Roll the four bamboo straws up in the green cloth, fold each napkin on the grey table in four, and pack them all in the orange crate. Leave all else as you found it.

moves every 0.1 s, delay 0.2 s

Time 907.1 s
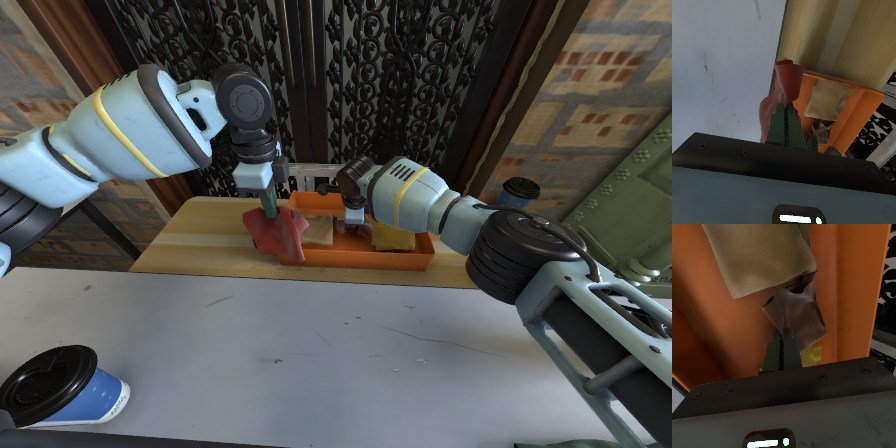C546 R512625367501596527505473596002e559561292 L469580334500600500505500600002e404541294 E503545

R499514488493500501500
R499513489493500501500
R500507493495500500500
R500502497
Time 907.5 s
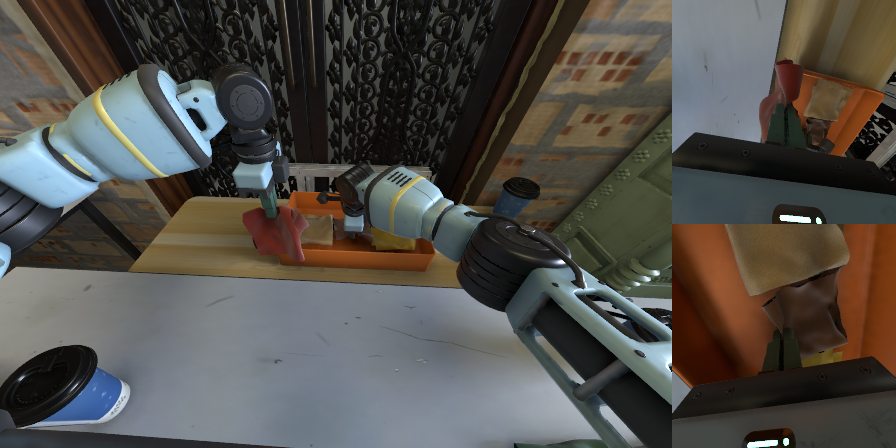C546 R512631362501599517505483598002e557564291 L469580334500600500505500600002e404541294 E503545

hold
hold
hold
R500504500496500500500
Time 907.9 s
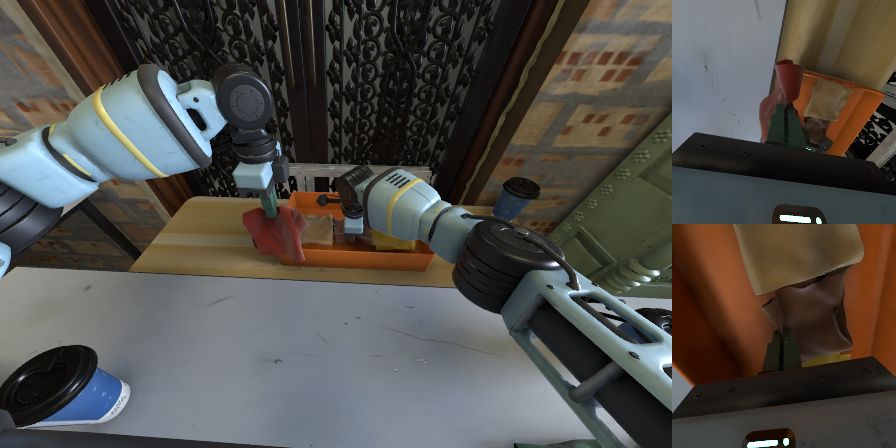C546 R512632361501599514505486599002e555565291 L469580334500600500505500600002e404541294 E503545

R500508500492500500500
R499508497492500501514
R500504495496500500506
R501503495497500500510
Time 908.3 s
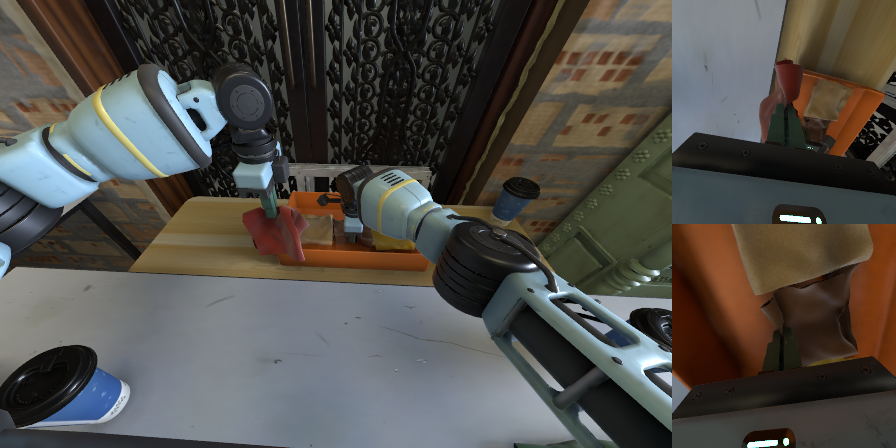C546 R512633361500600506505494600002e548565290 L469580334500600500505500600002e404541294 E503545

R500500496
R499499496498500500507
R500499496498500500500
R500499496498500500500
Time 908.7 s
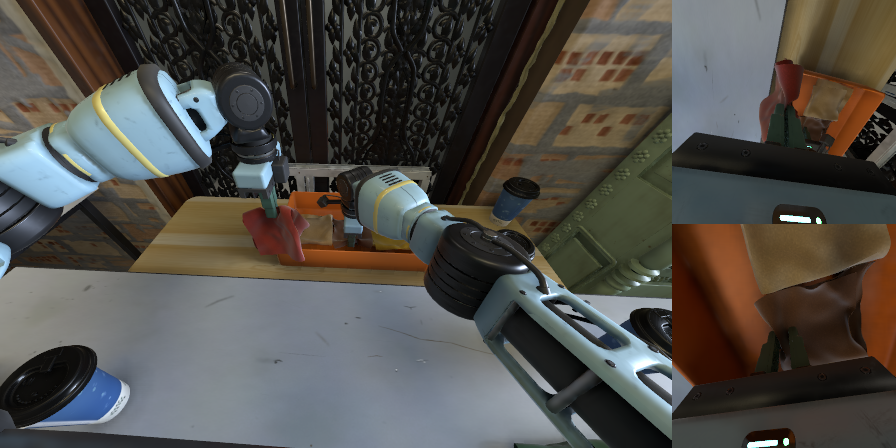C546 R512634359500600502505498600021e545565289 L469580334500600500505500600002e404541294 E503545

hold
hold
hold
hold
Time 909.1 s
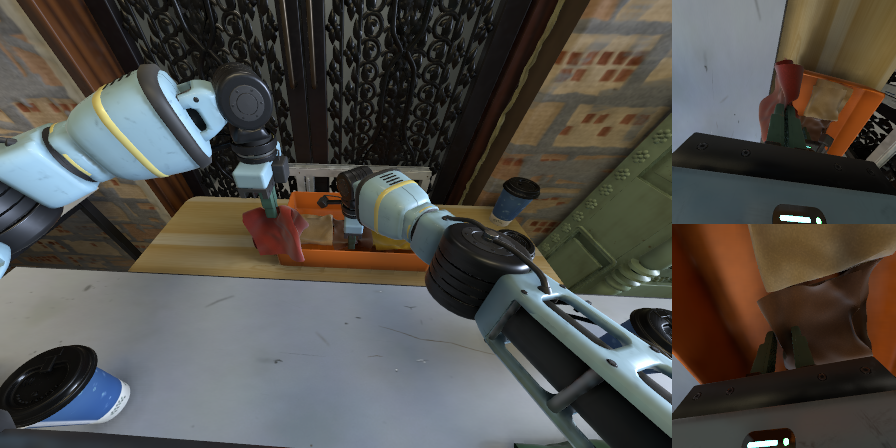C546 R512634357500600500505500600022e545565289 L469580334500600500505500600002e404541294 E503545

hold
hold
R500497497498500500500
R499494493497500500500
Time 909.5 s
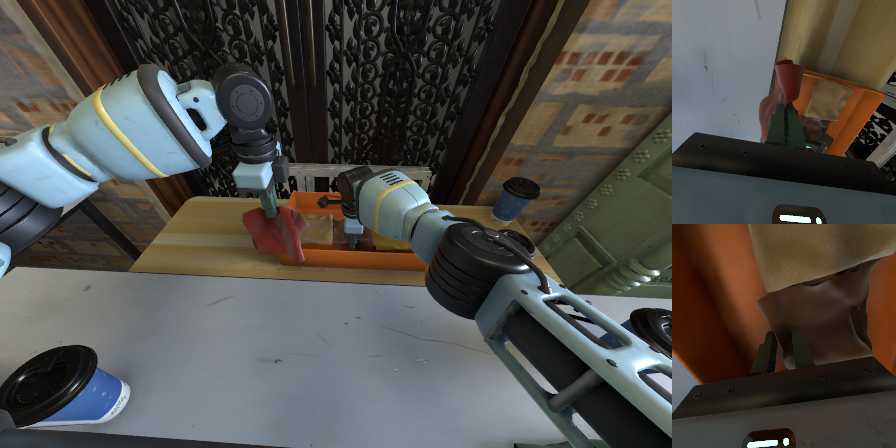C546 R512634357500600500505500600022e545565289 L469580334500600500505500600002e404541294 E503545

R499493492497500500500
R500491492497500500500
R499478494
R501464496499500501504e521483507
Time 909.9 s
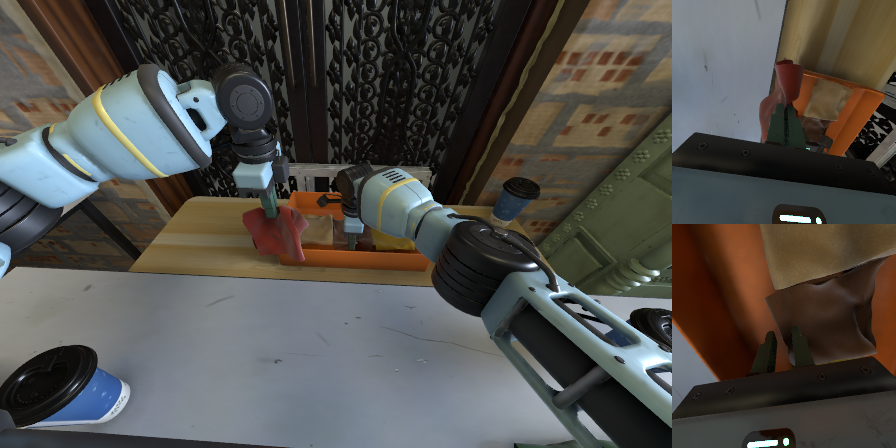C546 R512632355500600496505504600022e547564290 L469580334500600500505500600002e404541294 E503545

R507457496501500501500e531478508
R514457493502500500504
R517457491503500500500
R515460492503500500500
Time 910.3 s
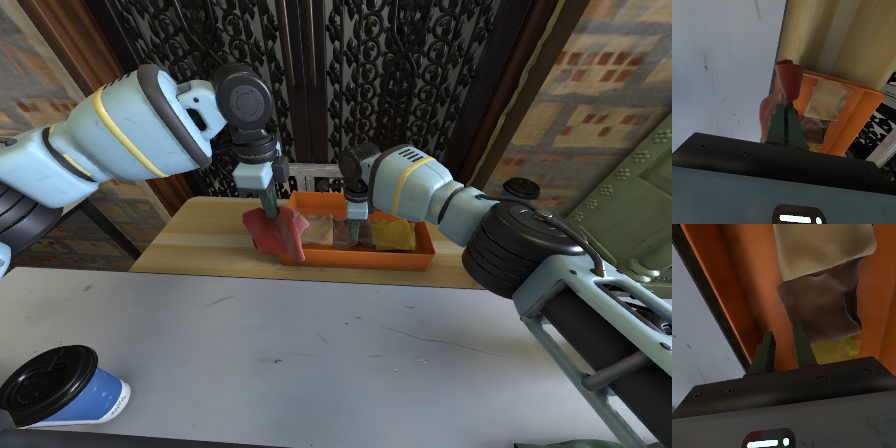C546 R514617353500600497505503600030e557558292 L469580334500600500505500600002e404541294 E503545

R509475495
hold
R500500500
hold
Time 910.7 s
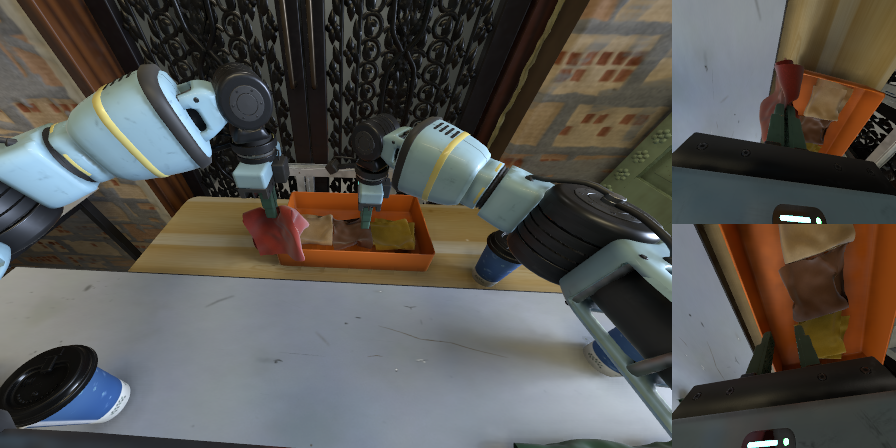C546 R519603350500600500505500600030e571552293 L469580334500600500505500600002e404541294 E503545

hold
hold
R506495485500499500508 L507499513504500500500
R512491471500499500515 L513499525507500499500
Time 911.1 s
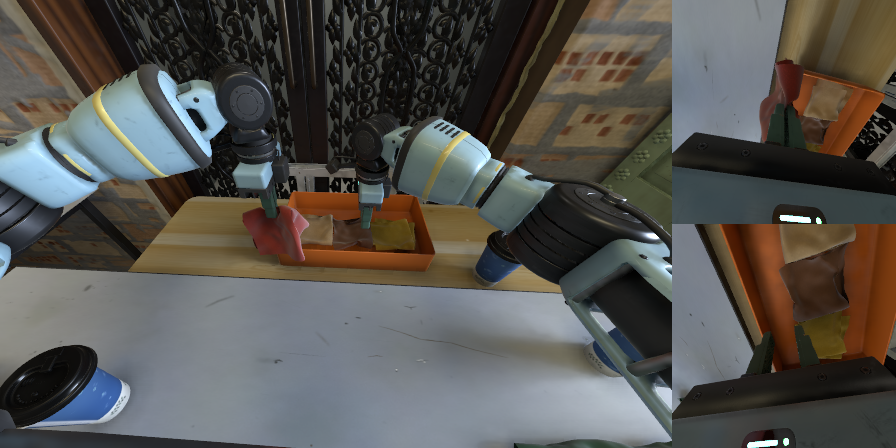C546 R519603350500600500505500600030e571552293 L469580334500600500505500600002e404541294 E503545

R516489466 L517499529508500500500
R515488465500501500508e535496492 L517499529508500500500e519495506
R514488465e532494491 L516499530509500499500e519494506
R515488465499500500507 L515498530509500499500
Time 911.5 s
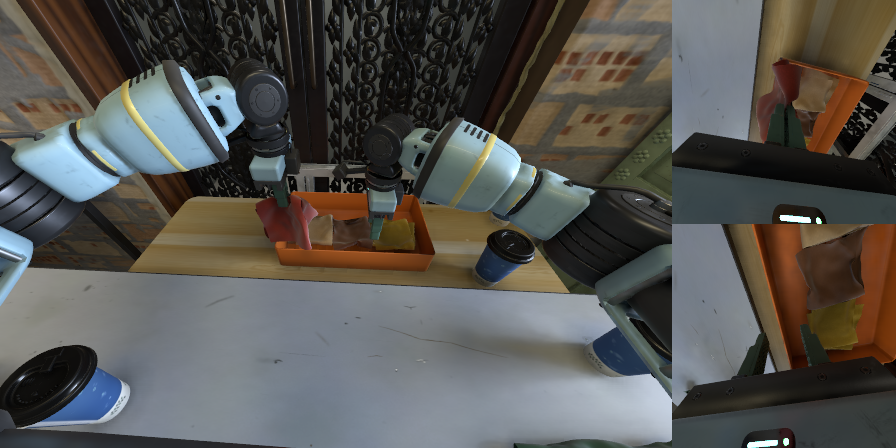C546 R523600340500600500504500600045e582552291 L473580342500600507505493600002e410541296 E503545

R515488465 L516498530509500500500
R514490468 L515500531509500500500
R509494479 L510502538513500499500
L505505545517500499500
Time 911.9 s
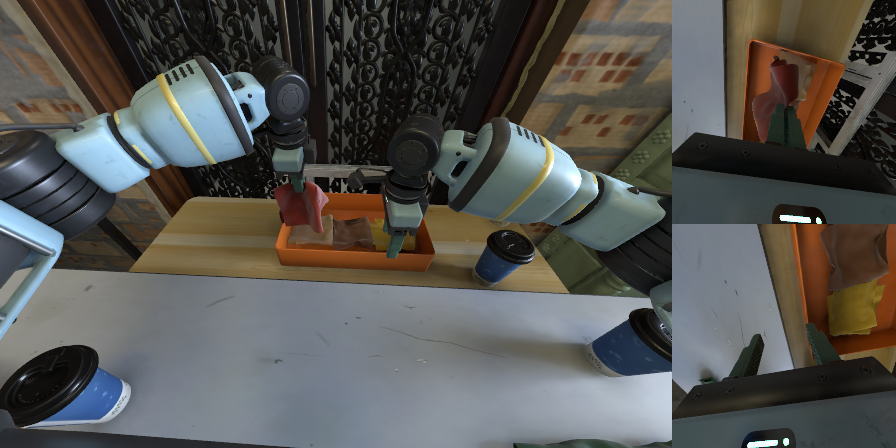C546 R530595323499600500505500600060e595551286 L481579357501598521505479598002e419539299 E503545

L502506549519500499500e508504501
R500500501500500499500 L501506548519500499500
R500499500 L502509540516501499500
R500499500500500500500 L502515531513501500500
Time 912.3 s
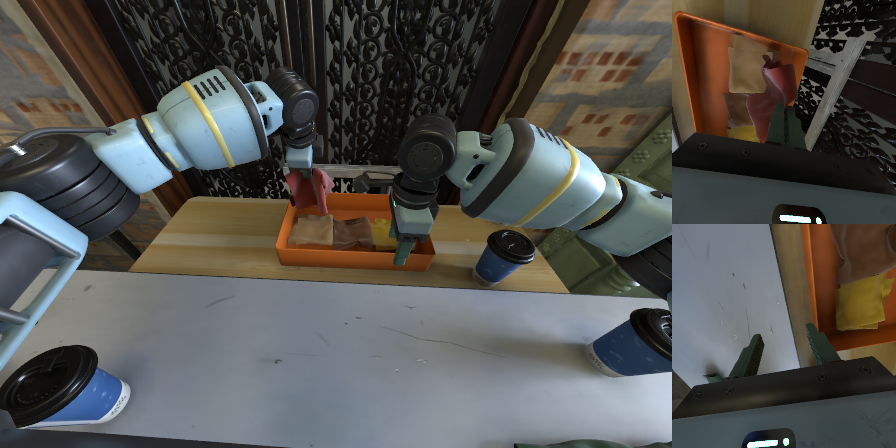C546 R531593319500600500505500600060e599551284 L483581376502590543504457590002e426540300 E503545

L501519527511500500500
L501518524509500499500
L500516515506500499500
L500513506
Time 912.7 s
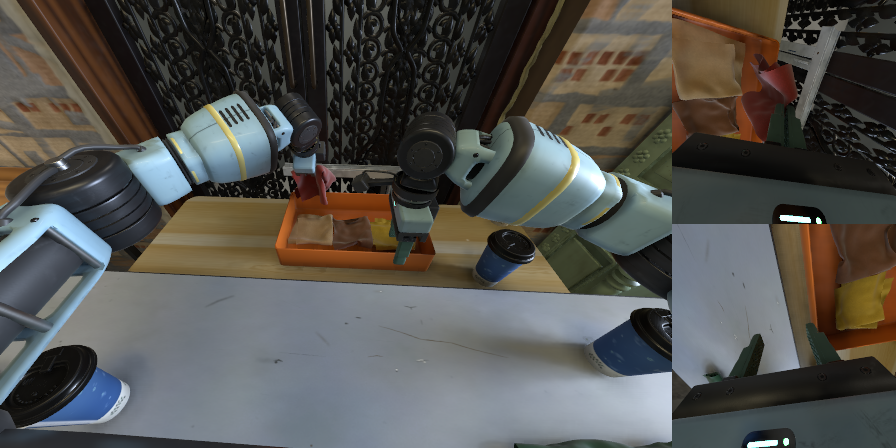C546 R531593320500600500505500600060e599550285 L484586388502582557504443582002e430545301 E503545

L500511501
L500511500e502502501
L500512501
L500511501
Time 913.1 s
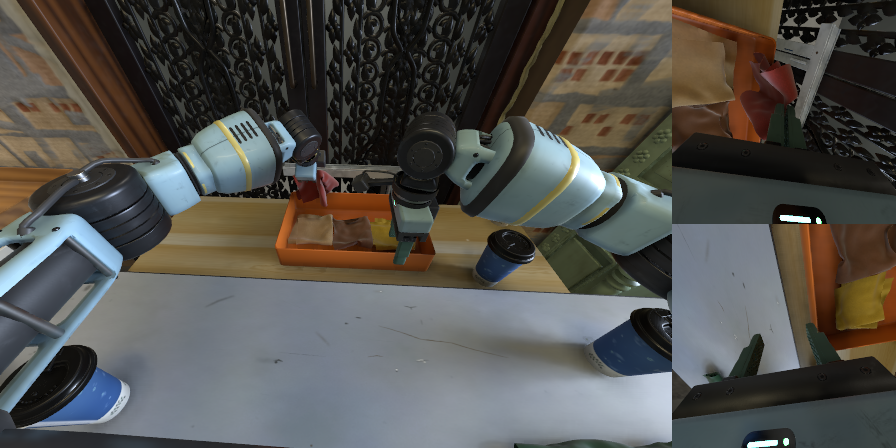C546 R531593320500600500505500600060e599551285 L484593392503579562504438579002e431549301 E503545

L500507500
L500502500
hold
hold
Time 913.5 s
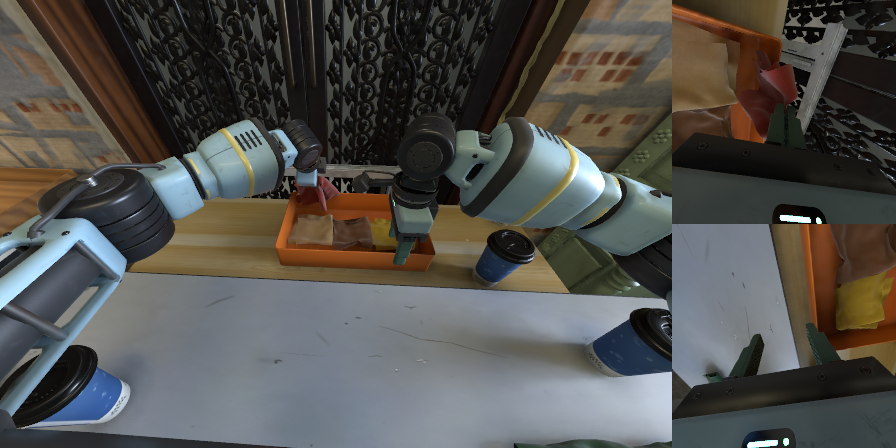C546 R531593320500600500505500600060e599551284 L484597393503579562504438579002e432551301 E503545

hold
hold
hold
hold
